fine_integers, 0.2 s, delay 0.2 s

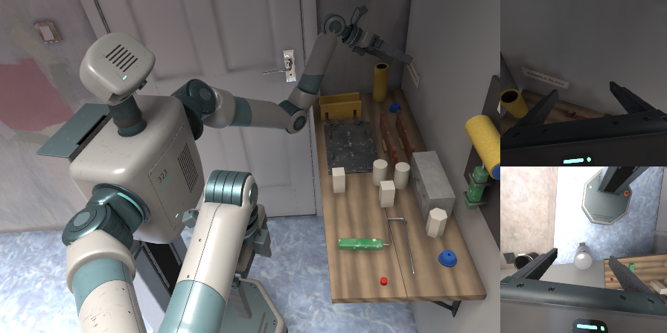R 389 -209 301, 0 0 -100, 0 100 0, 128. L 614 716 279, 82 13 -56, 43 -78 45, 128. Base. Camera 616 -579 997, -33 66 -67, 94 30 -16
38860,-20926,30083,-12,-31391,-4,12800,61409,71569,27851,24375,9339,13655,12800,0,0,0

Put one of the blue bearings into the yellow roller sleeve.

38866,-20937,30093,-11,-31391,-2,12800,59513,71409,24312,24345,8502,12331,12800,-7,18,0
